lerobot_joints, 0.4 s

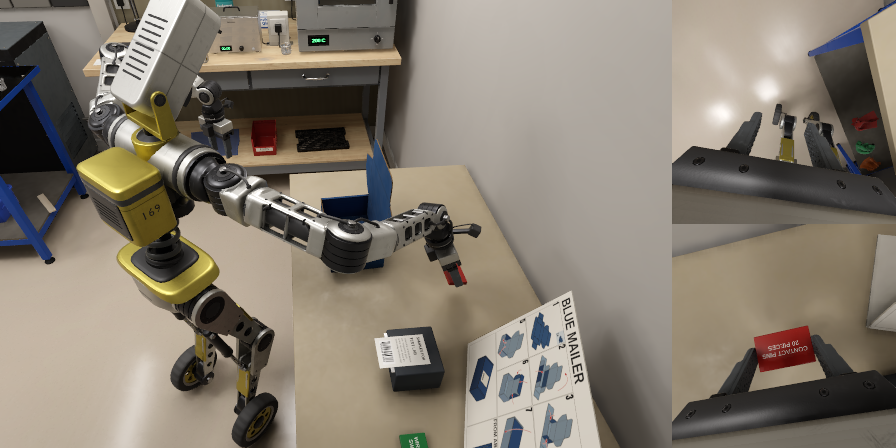R joints 96 90 -114 83 71 -57 50, 390 -642 93, 24 -34 -91, -74 -67 5, 74. L joints 111 54 -119 125 94 -74 68, 354 205 150, 0 0 -100, 1 -100 0, 60. Torso joints 444. Base. Camera -388 -842 945, 59 44 -68, 60 -80 0
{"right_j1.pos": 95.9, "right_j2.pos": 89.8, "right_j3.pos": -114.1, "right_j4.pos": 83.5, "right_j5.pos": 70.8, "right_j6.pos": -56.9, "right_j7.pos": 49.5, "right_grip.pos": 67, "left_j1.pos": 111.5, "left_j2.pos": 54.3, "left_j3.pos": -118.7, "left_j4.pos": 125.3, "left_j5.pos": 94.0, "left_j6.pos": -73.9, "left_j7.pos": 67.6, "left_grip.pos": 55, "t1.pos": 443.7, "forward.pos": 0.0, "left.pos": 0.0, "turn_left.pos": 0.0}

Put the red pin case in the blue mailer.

{"right_j1.pos": 105.1, "right_j2.pos": 111.8, "right_j3.pos": -109.4, "right_j4.pos": 108.7, "right_j5.pos": 69.0, "right_j6.pos": -72.5, "right_j7.pos": 27.7, "right_grip.pos": 61, "left_j1.pos": 111.4, "left_j2.pos": 54.3, "left_j3.pos": -118.8, "left_j4.pos": 125.3, "left_j5.pos": 93.9, "left_j6.pos": -73.8, "left_j7.pos": 67.6, "left_grip.pos": 55, "t1.pos": 444.3, "forward.pos": 0.0, "left.pos": 0.0, "turn_left.pos": 0.0}
